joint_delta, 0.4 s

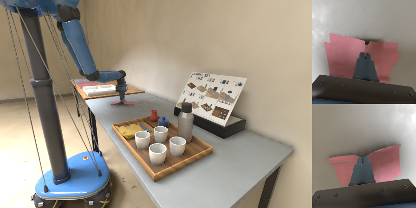R joints -34 13 78 0 -91 -27, 443 26 862, 0 0 -100, -87 48 0, 2. L joints -14 11 80 0 -90 -106, 492 115 858, 1 0 -100, 87 -49 1, 2. Torso joints 798. Base. Camera -15 -1266 1233, 52 80 -30, 84 -54 2

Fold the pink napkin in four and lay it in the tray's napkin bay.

R500499568500432500499 L500498563500438500498 B500500500
